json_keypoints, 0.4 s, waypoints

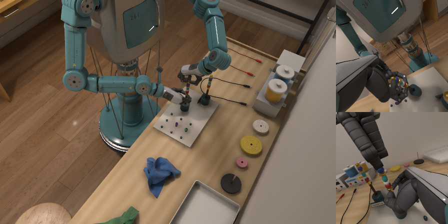R 441 -27 107, 19 84 -50, 98 -22 0, 1, tips 18 34 106, 19 55 108, 6 45 62. L 437 -35 191, 0 0 -100, 92 39 0, 4, tips 18 -33 106, 18 -59 108, 7 -44 63. Base. Camera 891 -759 1133, -36 47 -81, 75 66 5
{"right": {"points": [418.4, -128.4, 167.5, 430.8, -24.9, 107.2, 451.2, -29.4, 107.2], "thumb": [17.9, 34.3, 106.3], "index": [18.7, 55.1, 107.8], "middle": [6.0, 45.3, 62.3]}, "left": {"points": [436.7, -34.8, 310.5, 447.8, -30.7, 190.5, 425.9, -40.0, 190.6], "thumb": [18.3, -32.7, 106.2], "index": [18.3, -58.8, 107.7], "middle": [6.8, -44.1, 62.9]}, "base": [0.0, 0.0, 0.000]}

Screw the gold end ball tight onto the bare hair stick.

{"right": {"points": [418.5, -128.6, 167.5, 430.9, -25.1, 107.3, 450.9, -29.5, 107.3], "thumb": [18.7, 41.4, 103.2], "index": [20.6, 47.9, 103.8]}, "left": {"points": [436.6, -35.0, 310.5, 450.1, -29.6, 190.6, 424.1, -40.7, 190.5], "thumb": [18.3, -30.4, 106.7], "index": [18.2, -63.5, 107.7], "middle": [6.8, -44.1, 68.9]}}
